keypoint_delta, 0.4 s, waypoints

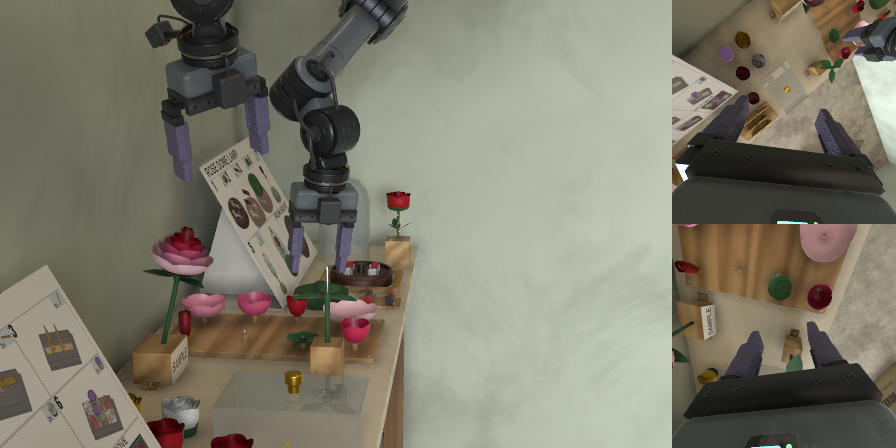R -29 398 1501, -10 99 12, 97 7 25, 62. L -136 183 1191, 4 95 32, 80 -23 56, 94. Base. Camera 565, 0 22 98, 100 0 0

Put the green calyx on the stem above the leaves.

R500536528484492485453492546 L500500500 B500500500
